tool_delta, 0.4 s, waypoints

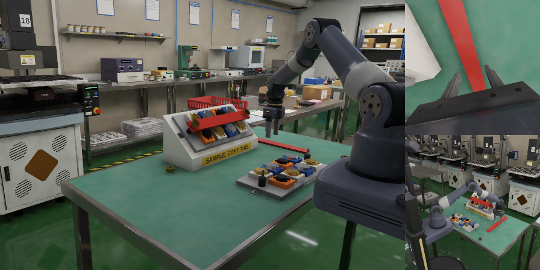R 318 355 1340, 0 100 0, 66 0 75, 58. Base. Camera 404, 1 27 96, 100 -3 0

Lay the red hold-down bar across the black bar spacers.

R500499535 B500500500
